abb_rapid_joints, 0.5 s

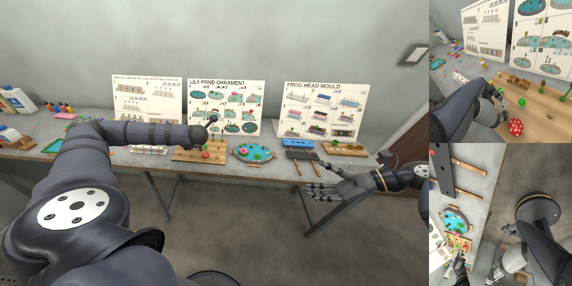R joints 54 29 -40 76 100 -93 117, 556 -61 130, -21 98 -4, -9 -6 -99, 96, tips 15 -12 123, 21 106 124, 4 106 125, -13 107 122, -28 104 102. L joints 66 72 -81 120 38 -96 140, 491 410 56, 34 -4 -94, -11 -99 0, 11, tips 15 -29 124, 15 -67 125, 6 -43 70, -10 -40 61, -21 -39 56. Torso joints 629. Base. Head 35 42. Camera 117 49 548, 61 43 -67, 57 -82 0
T_ROB_R: MoveAbsJ [53.5,28.5,-40.3,75.8,100.2,-92.7,116.8], vmax, fine, tool0;
T_ROB_R: g_MoveTo 96.0;
T_ROB_R: Set_thumb [14.9,-12.1,123.1];
T_ROB_R: Set_index [21.1,105.7,124.2];
T_ROB_R: Set_middle [4.0,106.3,125.3];
T_ROB_R: Set_ring [-12.5,106.7,121.6];
T_ROB_R: Set_little [-28.2,104.4,102.2];
T_ROB_L: MoveAbsJ [65.9,71.5,-80.7,119.9,37.7,-95.7,140.0], vmax, fine, tool0;
T_ROB_L: g_MoveTo 11.4;
T_ROB_L: Set_thumb [15.0,-28.7,124.5];
T_ROB_L: Set_index [15.1,-67.0,125.3];
T_ROB_L: Set_middle [6.1,-43.4,69.5];
T_ROB_L: Set_ring [-10.0,-39.9,61.4];
T_ROB_L: Set_little [-21.4,-39.4,55.5];
Set_torso [629.4];
Set_base [0.0,0.0,0.0];
Set_head [35.0,42.0];

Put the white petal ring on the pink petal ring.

T_ROB_R: MoveAbsJ [53.5,28.5,-40.4,75.7,100.2,-92.7,116.7], vmax, fine, tool0;
T_ROB_R: Set_thumb [14.9,-12.0,123.1];
T_ROB_L: MoveAbsJ [71.8,49.0,-80.6,107.4,39.9,-108.5,144.6], vmax, fine, tool0;
T_ROB_L: g_MoveTo 0.0;
T_ROB_L: Set_thumb [15.3,-33.3,123.5];
T_ROB_L: Set_index [16.1,-60.9,124.3];
T_ROB_L: Set_middle [6.2,-44.4,66.4];
T_ROB_L: Set_ring [-9.9,-41.7,59.3];
T_ROB_L: Set_little [-21.5,-40.3,53.6];
